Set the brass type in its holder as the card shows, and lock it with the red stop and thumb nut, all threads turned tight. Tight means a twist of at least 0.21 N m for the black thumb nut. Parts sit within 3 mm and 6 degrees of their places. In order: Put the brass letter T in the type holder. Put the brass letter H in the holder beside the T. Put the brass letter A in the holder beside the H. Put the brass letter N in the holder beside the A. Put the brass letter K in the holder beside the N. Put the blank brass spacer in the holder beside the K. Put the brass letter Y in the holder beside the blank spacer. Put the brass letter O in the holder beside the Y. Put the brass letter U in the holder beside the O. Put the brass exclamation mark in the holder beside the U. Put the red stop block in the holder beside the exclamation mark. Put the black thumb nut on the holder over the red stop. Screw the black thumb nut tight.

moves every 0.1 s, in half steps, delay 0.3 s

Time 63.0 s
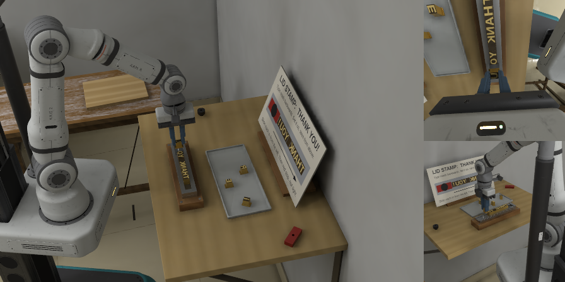C540 R458792595500600500402500480017e388680565

R500526500
R500520500
R500516500
R500510497
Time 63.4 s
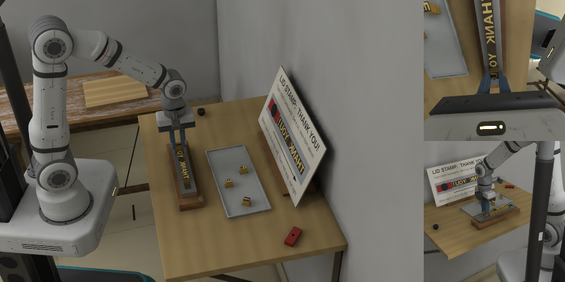C540 R458797595500600500402500481017e390681566

R500504493
R503502482
R504502474
R504502474
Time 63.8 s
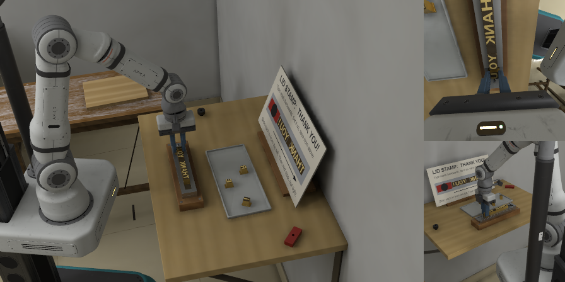C540 R458799595500600500402500481017e392681567

R505500476500500500511
R502500484
hold
hold
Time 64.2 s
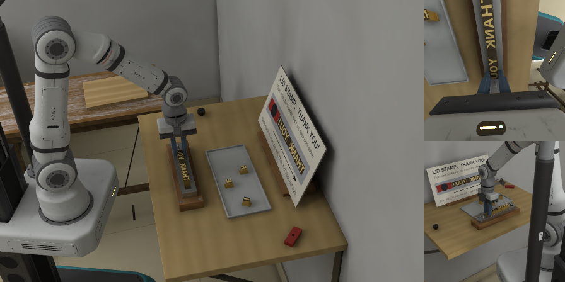C540 R459799591500600500402500481017e392681566

hold
hold
R501482498
R506464495500502500500
R528464476500508500500
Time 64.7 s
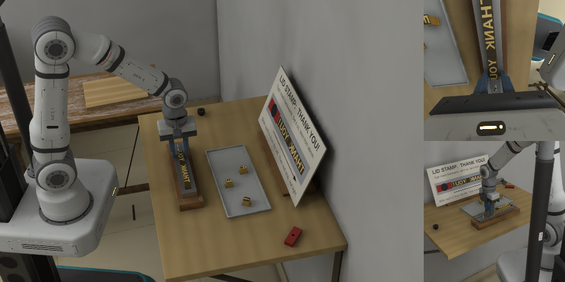C540 R459799589500600500402500481028e392681565

R555476451500518500500
R582492428500526500500
R591502415500528500500
R597510410498530499500
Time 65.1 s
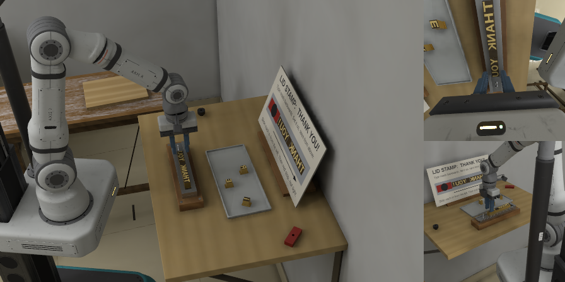C540 R461794587500600500402500483028e390680564

R600514410498532499500
R600518410498532499500
R597524410498530499500
R591528415498528499500
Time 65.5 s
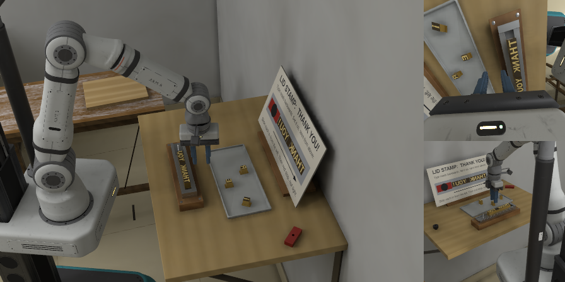C540 R479794571500600500400500502028e402683562

R581532425500526500500
R560528447500520500500
R536522467498512499500
R515512486
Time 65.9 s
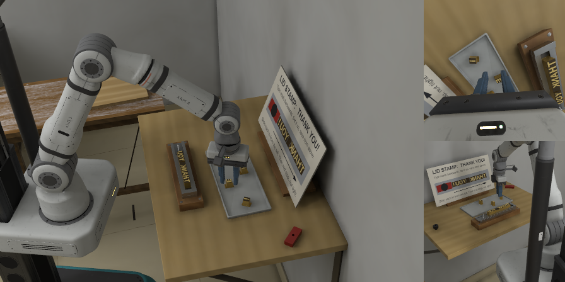C540 R499798554499600500403499523028e420691556

hold
hold
hold
R500498500
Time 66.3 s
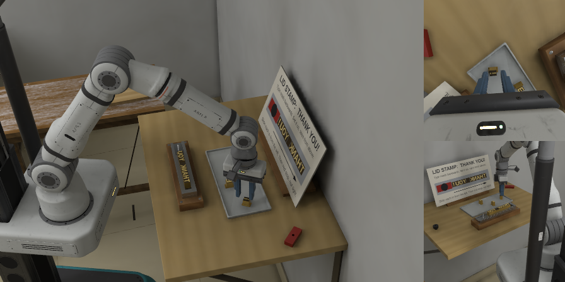C540 R507803546499600500405499533028e428696553

hold
hold
R500498500
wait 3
R503514500
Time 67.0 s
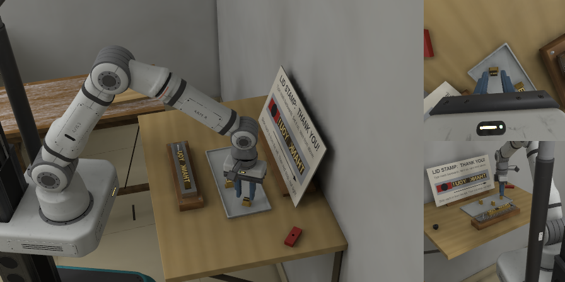C540 R508803546500600500405500533028e428696553

R503526500
R503530500500502500500
R500522500
hold
hold
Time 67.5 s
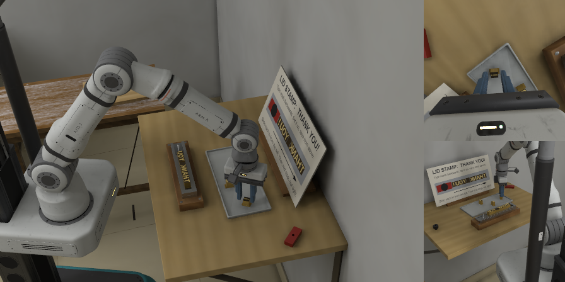C540 R508806546500600500405500533028e430697553

R500500500
R500500500500500500472
hold
hold
hold
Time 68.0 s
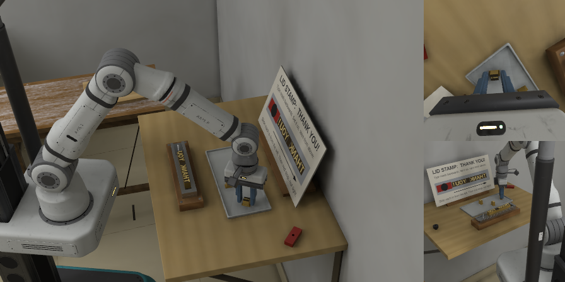C540 R508808546500600500406500533028e431698552

hold
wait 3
R500480500
R496458502500502500500
R486436512501520498500
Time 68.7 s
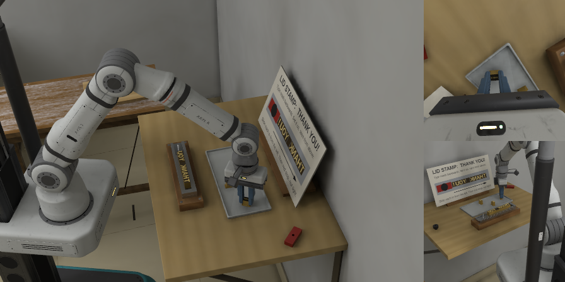C540 R508808546500600500406500533017e431698552

R470430528500542500500
R451438551500574500500
R433454568500600500500
R425472576502612501500
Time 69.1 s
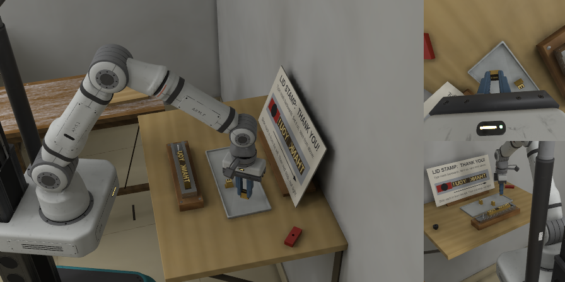C540 R507799547500600500409500542017e427695553

R422482577502616501500
R422490577502616501500
R422492577500616500500
R422496577501616498500
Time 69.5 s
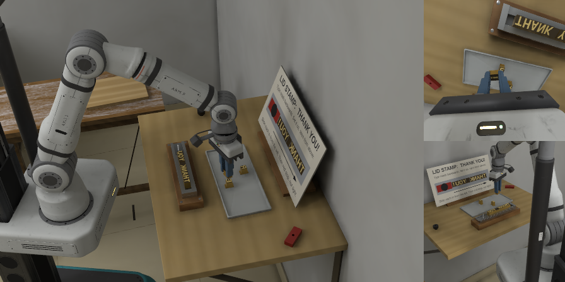C540 R493791561500600500457500590017e413687558

R424500578503616500500
R424504578503616500500
R426506575502614501500
R433508568502602501500
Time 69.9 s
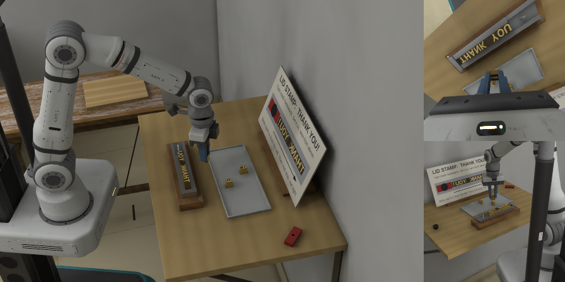C540 R477789576501600499537500593017e400683562

R444508556502586501500
R462508539502562501500
R475506524502538501500
R489504512500518500500
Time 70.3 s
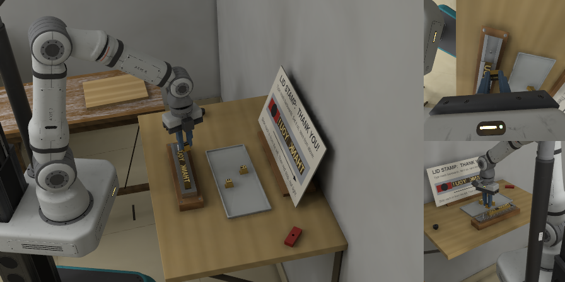C540 R462791591500600500590500543017e390681564

hold
hold
hold
hold
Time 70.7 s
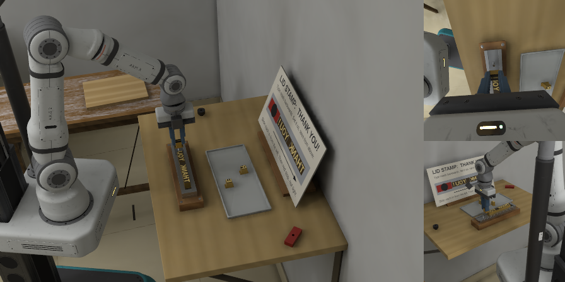C540 R458792595500600500598500519017e388680565

R500510500
R501522498
R501528498
R500526500
R500520500
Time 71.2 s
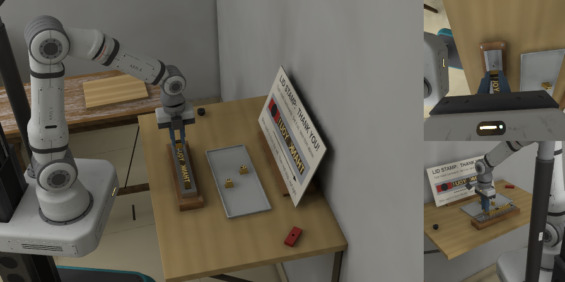C540 R458793595500600500598500519017e388680565

R500516500
R500510497
R500506493
R503500482
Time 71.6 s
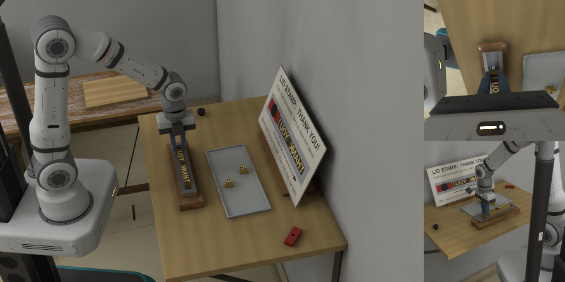C540 R458798595500600500598500519017e392681566

R504500474
R504500471
R504500474
hold
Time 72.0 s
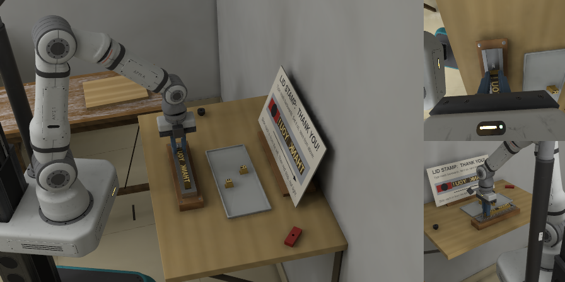C540 R458799593500600500598500519017e392681566

R502500494500500500500
hold
hold
R501500496498500499513
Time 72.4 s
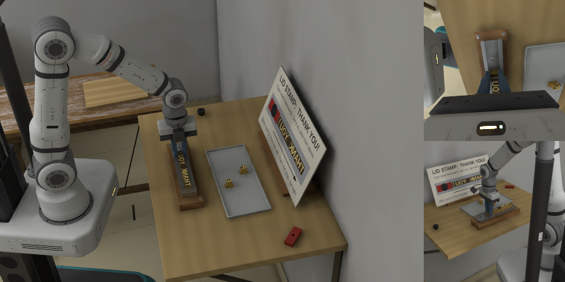C540 R459799589500600500598500519017e392681565

hold
hold
hold
hold
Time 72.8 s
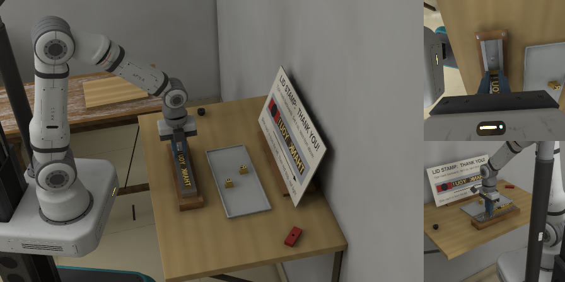C540 R459799589500600501598500519019e392681565

hold
hold
R500482500500500500510
R504466495500496500500
R522466476500480500500
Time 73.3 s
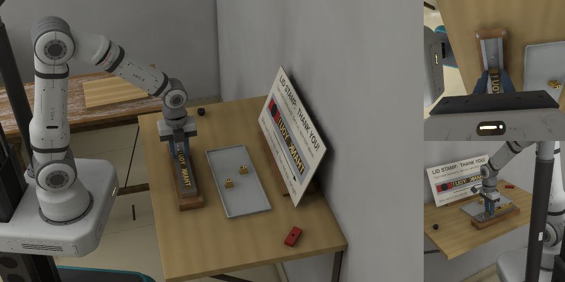C540 R459799589500600500598500519030e392681565

R547478455500460500500
R573492434499440502500
R582498421499428502500
R588504413500422500500
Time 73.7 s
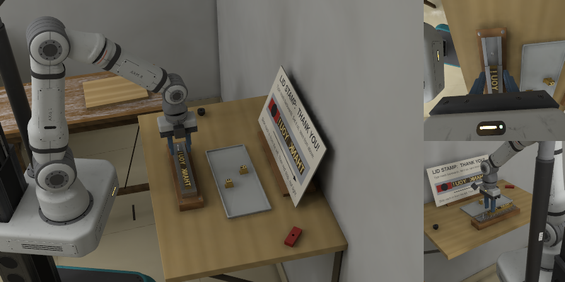C540 R460794587500600500597500525040e390680564

R591506413498420499500
R591508413498420499500
R591510413498420499500
R591510413500420500500
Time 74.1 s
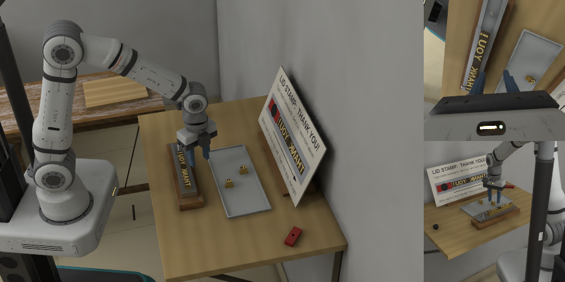C540 R477793572499600501575500566040e400683562

R591512413498420499500
R589514414498420499500
R589516414498420499500
R589516414498420499500
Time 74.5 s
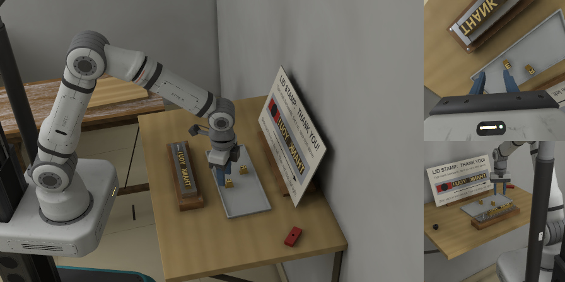C540 R495795554499600501528500596040e416689556

R589518414498420499500
R589520414500420500500
R587522417500424500500
R578524426498432499500
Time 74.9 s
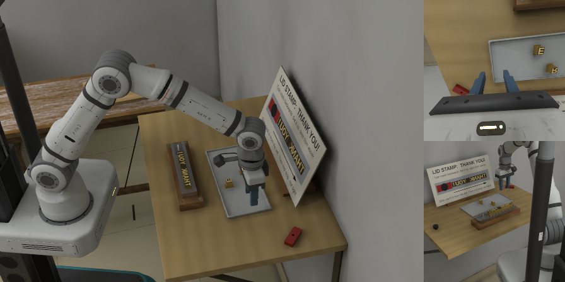C540 R514798537500600500472500596040e431699549

R563522440498442499500
R545516458498460499500
R529512474500476497500
R513506489500488497500
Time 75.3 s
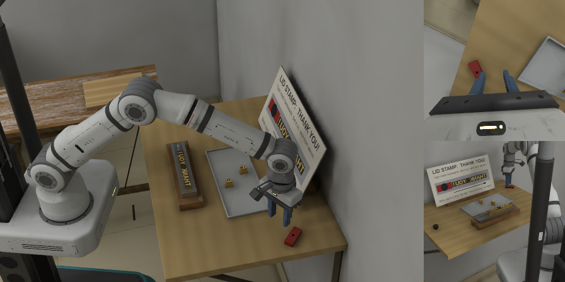C540 R532802520499600500427499568040e446714540

hold
hold
hold
hold
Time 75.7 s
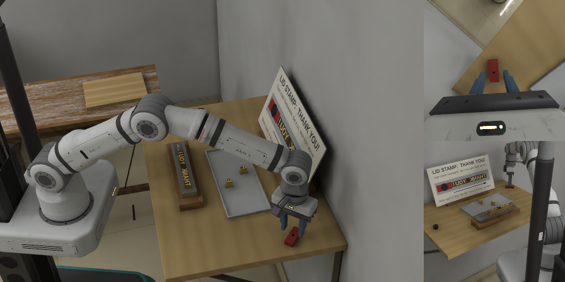C540 R538805514500600500414500552040e452722536

hold
R502512501500502500500
R503524500
R503528500
R500520500
R499510502500502500500
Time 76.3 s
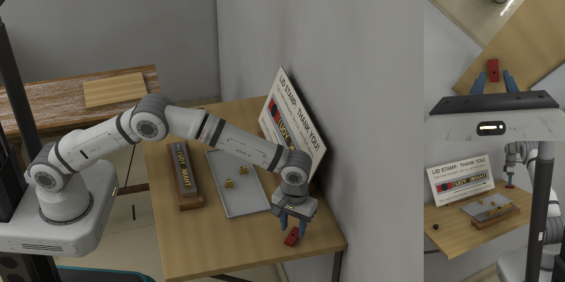C540 R539806514500600500414500552040e452722536

hold
hold
R498498499500500500460
hold
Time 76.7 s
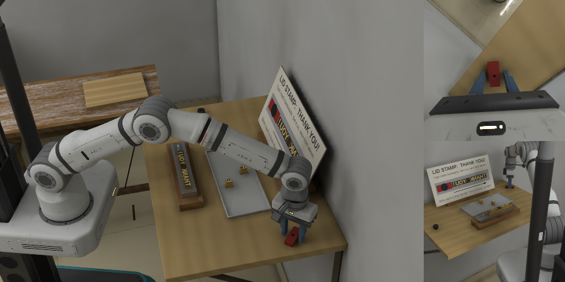C540 R539810514500600500415500553040e453724536

hold
R500500500
hold
hold
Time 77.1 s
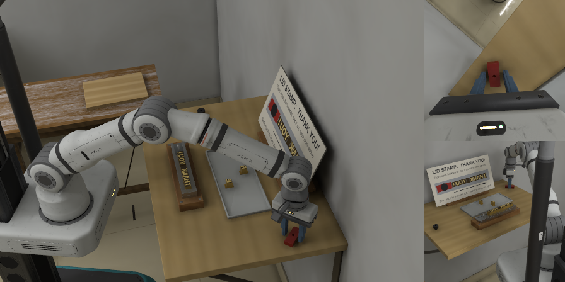C540 R539810514500600500415500553034e453724536

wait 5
R500502500
hold
hold
R499482502
R495462506500498500500
R474438528500492500500
R448428554500486500500
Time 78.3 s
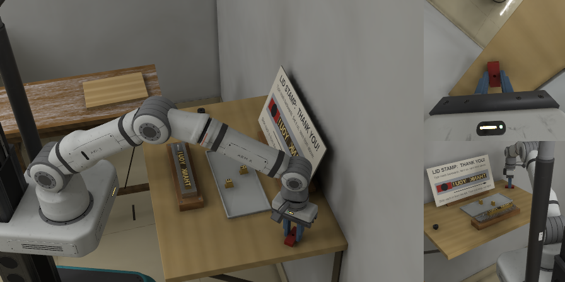C540 R539810514500600500415500553025e453724536

R428436576500482500500
R418454586500478500500
R414470591500476503500
R410476593500476503500
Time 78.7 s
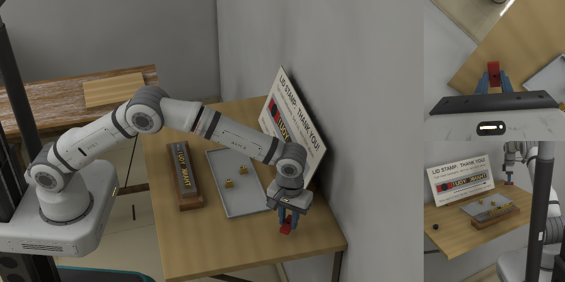C540 R534800519500600500412500548025e447715540

R410482593502476501500
R410486593500476500500
R411490596500476500500
R411492596502478501500
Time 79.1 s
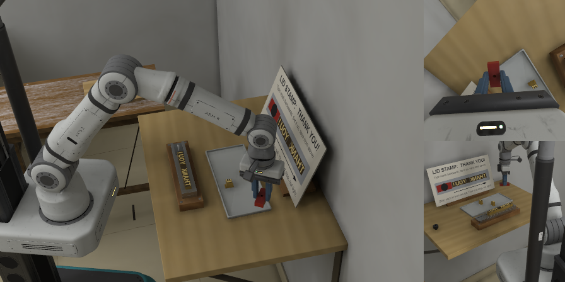C540 R516793537500600500406500534025e431698549

R409494595502478501500
R410498593502476501500
R411500596502476501500
R412502594502476501500
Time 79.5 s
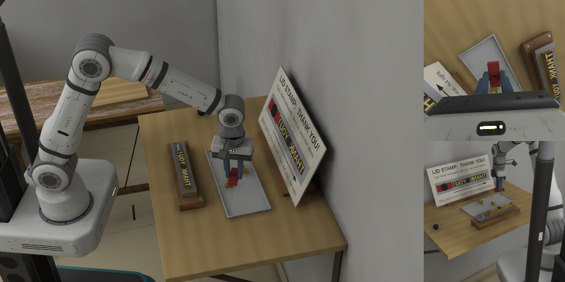C540 R498791557501600500402501518025e415688557

R412502594500476500500
R412504594500476500500
R417508591502478501500
R427510580500480503500
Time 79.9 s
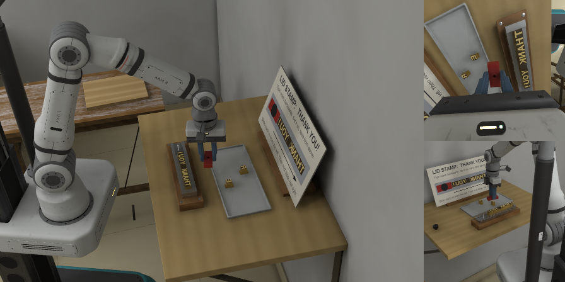C540 R479791576501600500400501501025e401683563

R445510559500486503500
R465508539502490501500
R486504519
hold
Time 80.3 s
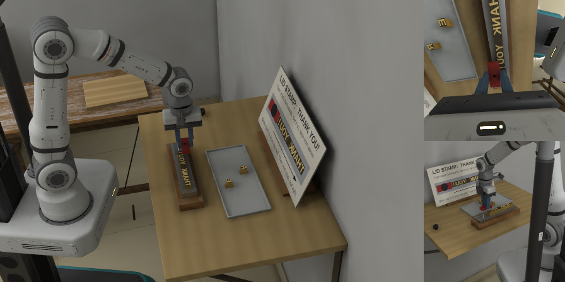C540 R462792593500600499401500485025e391681565

hold
hold
R498502499
R498506499
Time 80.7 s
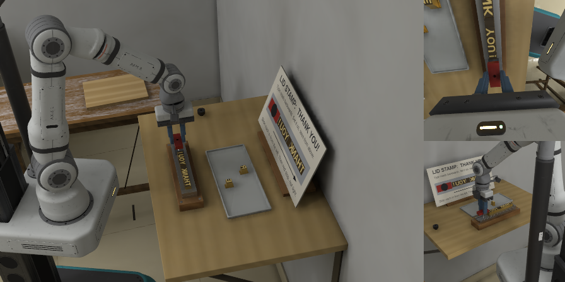C540 R457793599500600500402500481025e389680566

R500512500
R501514498
hold
R500502500
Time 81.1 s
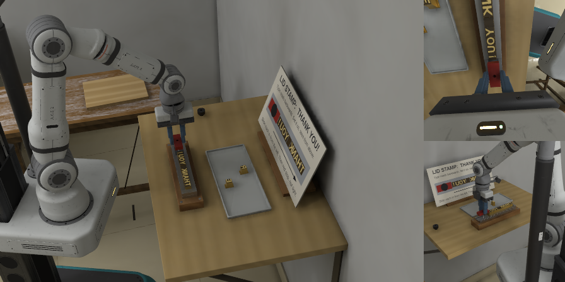C540 R457794599500600500402500481025e389680566

hold
hold
R500508500
R500518500
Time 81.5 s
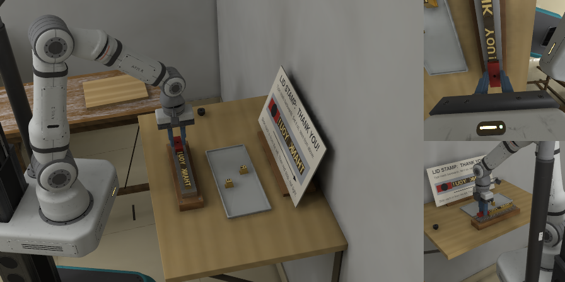C540 R457796598500600500402500481025e390681567

R500522500
R500518500
R498512499
R500508500500500500515
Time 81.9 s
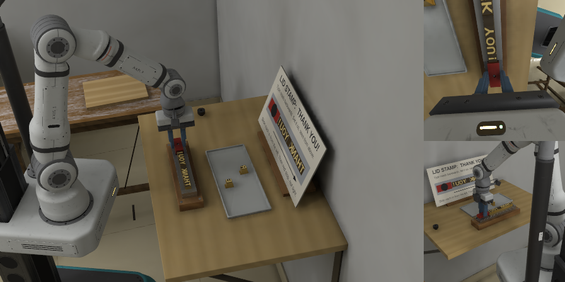C540 R457798599500600500402500481025e391681567

hold
hold
hold
hold
